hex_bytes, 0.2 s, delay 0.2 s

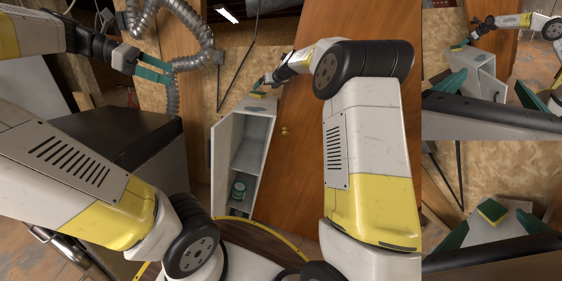R 315 148 868, -7 49 87, 99 -3 10, 110. L -141 47 512, 89 38 25, 17 23 -96, 110. Camera 1426, 0 51 86, 100 0 0

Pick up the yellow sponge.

8138028337F2816809000800800801800800800000
